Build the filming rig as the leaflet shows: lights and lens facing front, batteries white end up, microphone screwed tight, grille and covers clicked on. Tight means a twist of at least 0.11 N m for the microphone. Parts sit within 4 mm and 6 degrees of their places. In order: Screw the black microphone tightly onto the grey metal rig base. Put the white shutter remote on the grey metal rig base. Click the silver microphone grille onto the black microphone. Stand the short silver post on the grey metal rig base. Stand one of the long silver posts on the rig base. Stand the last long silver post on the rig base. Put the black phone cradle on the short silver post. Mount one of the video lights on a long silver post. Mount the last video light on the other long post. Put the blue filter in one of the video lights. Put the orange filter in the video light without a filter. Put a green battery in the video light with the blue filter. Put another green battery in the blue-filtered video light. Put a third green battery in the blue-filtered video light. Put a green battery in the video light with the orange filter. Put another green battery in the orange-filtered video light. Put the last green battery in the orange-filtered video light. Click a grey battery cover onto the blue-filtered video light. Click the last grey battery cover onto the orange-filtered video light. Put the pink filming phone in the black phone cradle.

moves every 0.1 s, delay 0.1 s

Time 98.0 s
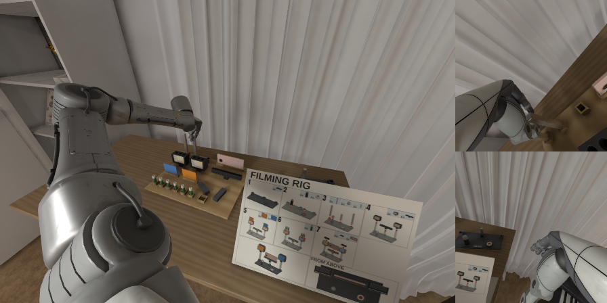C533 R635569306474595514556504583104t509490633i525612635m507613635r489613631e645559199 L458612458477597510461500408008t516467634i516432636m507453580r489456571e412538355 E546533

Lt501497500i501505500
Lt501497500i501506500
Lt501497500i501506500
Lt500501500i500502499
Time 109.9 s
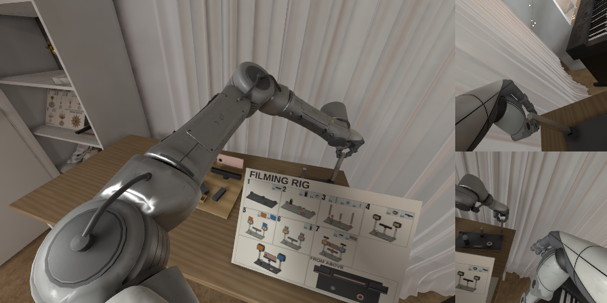C533 R634569306474595514556504583104t509490633i525612635m507613635r489613631e644559199 L622604403508596528401510494001t516462634i521439636m507452568r489454560e512528360 E546533

L498499497t509481493
Lt509481493
Lt509481493
Lt510482493
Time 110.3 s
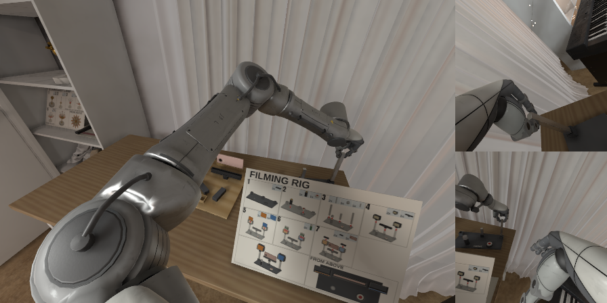C533 R634569306474595514556504583104t509490633i525612635m507613635r489613631e644559199 L621604403508596528401510494001t516462634i521439636m507452568r489454560e512528360 E546533

L499500497501499500500t510482493
L499502497t510482493
L499504496t510482494
L498505496t510482494
L498505496t510482494
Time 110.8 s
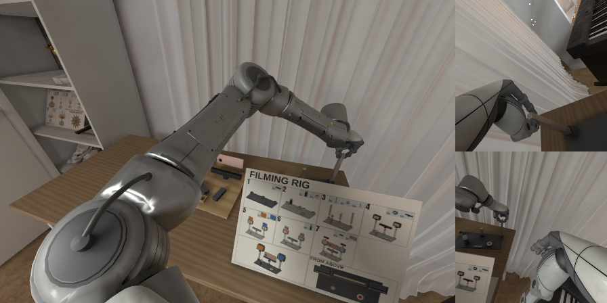C533 R634569306474595514556504583104t509490633i525612635m507613635r489613631e644559199 L622605403508596528401510493001t517462633i521439636m507452568r489454560e513529360 E546533

L498505497t510481494
L498505497t510481493
L498504496t510481493
L498504496t510481493
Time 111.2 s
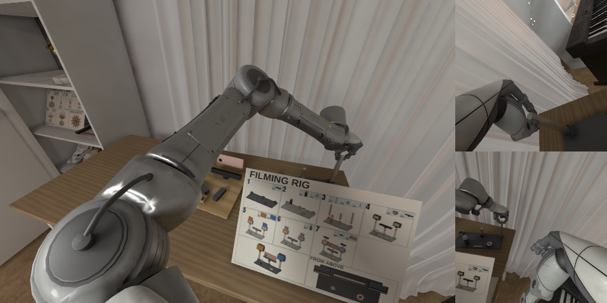C533 R634569306474595514556504583104t509490633i525612635m507613635r489613631e644559199 L622607403508596528401510493001t516462634i521439636m507452568r489454560e513530361 E546533

L498505496t510482493
L498505497t510482493
L498505497t510482493
L499504496t510482494
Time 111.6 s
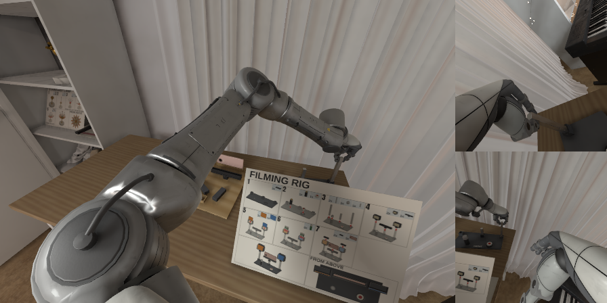C533 R634569306474595514556504583104t509490633i525612635m507613635r489613631e644559199 L621610403508596528401510493001t517462633i521439636m507452568r489454560e513532361 E546533

Lt510482494
L498500496t510482494
Lt510481494
Lt510481494
Lt507486495i499516493
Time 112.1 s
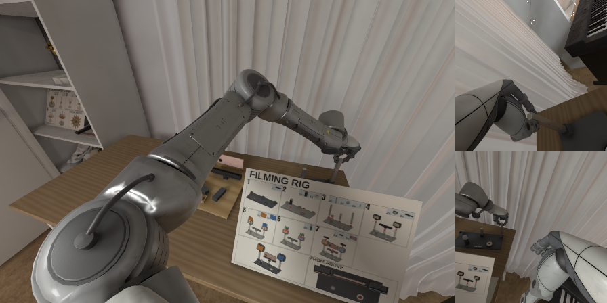C533 R634569306474595514556504583104t509490633i525612635m507613635r489613631e644559199 L621611403508596528401510493001t516462634i521439636m507452568r489454560e513532361 E546533

Lt502495498i499505498
L498498496t500501500i501500500
L498497496i502500500
L498494497i501500500
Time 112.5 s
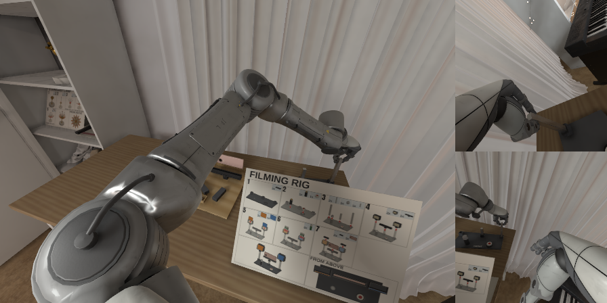C533 R634569306474595514556504583104t509490633i525612635m507613635r489613631e644559199 L621611403508596528401510493004t516464634i521437636m507452568r489454560e513532361 E546533

L498489497t500500499i500499500
L495482498t500502500i500497500e501495498
L483478502500496499500t499507500i499492500m500501504r500501503e490487501
L469479507500492498500i497493499m500501506r500501506
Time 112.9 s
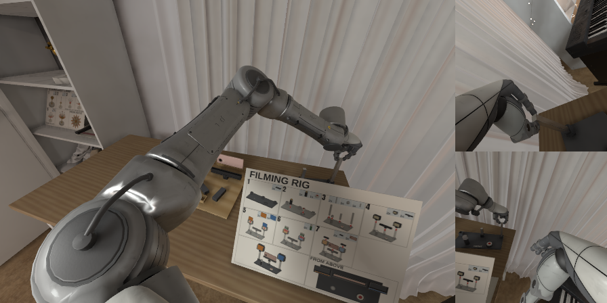C533 R634569306474595514556504583104t509490633i525612635m507613635r489613631e644559199 L620605404508596528401511493006t516466634i521435636m507452568r489454560e510527361 E546533

L456486512499488498500t500503500m500500506r500501507
L449494514499484497500i497499500m500500507r500501506
L447500515498482497500m500500506r500501505
L448502515498482497500m500500502r500501503
